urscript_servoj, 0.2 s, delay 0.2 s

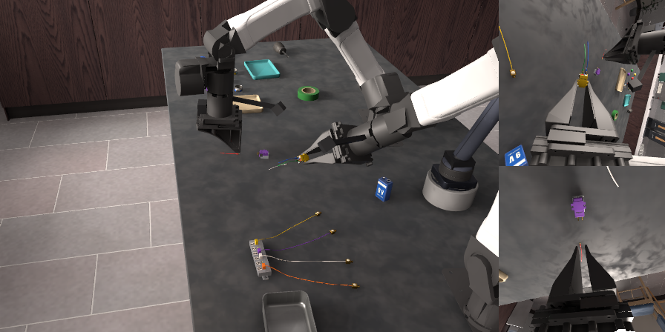R joints 17 37 77 64 91 19, 437 -174 24, 5 -1 -100, 3 100 0, 12. L joints 70 1 134 2 115 -96, 300 -24 90, 62 -43 -66, 17 -74 65, 16. Camera 459 740 599, -5 -82 -57, -100 5 1
servoj([0.2940, 0.6512, 1.3379, 1.1092, 1.5895, 0.3274]) # right
rq_move(213) # right
servoj([1.2168, 0.0149, 2.3349, 0.0395, 2.0145, -1.6740]) # left
rq_move(201) # left

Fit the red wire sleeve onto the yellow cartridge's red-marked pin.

servoj([0.2888, 0.6634, 1.3401, 1.0968, 1.5895, 0.3244]) # right
servoj([1.2168, 0.0174, 2.3323, 0.0414, 2.0152, -1.6735]) # left
rq_move(211) # left
